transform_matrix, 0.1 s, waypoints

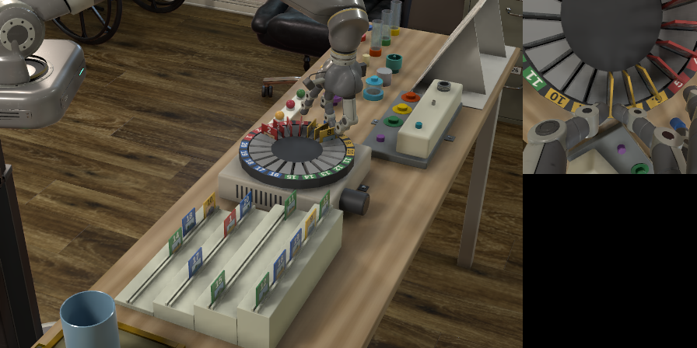R 734 205 135, -4 6 -100, -53 84 7, 1, tips 0 -13 175, 30 99 175, 0 12 178, -30 102 174. Base. Camera 678 -1537 1104, -6 84 -54, 100 7 0
matrix: -0.846 -0.532 -0.036 0.734 -0.533 0.844 0.057 0.205 0.000 0.067 -0.998 0.135; gripper: 0.001; thumb: 0.000 -0.013 0.175; index: 0.030 0.099 0.175; middle: 0.000 0.012 0.178; ring: -0.030 0.102 0.174
base: 0.000 0.000 0.000

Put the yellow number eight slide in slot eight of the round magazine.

matrix: -0.846 -0.532 -0.040 0.734 -0.533 0.843 0.068 0.205 -0.002 0.079 -0.997 0.135; gripper: 0.004; thumb: 0.000 -0.015 0.175; index: 0.030 0.102 0.173; middle: 0.000 0.013 0.178; ring: -0.030 0.104 0.173
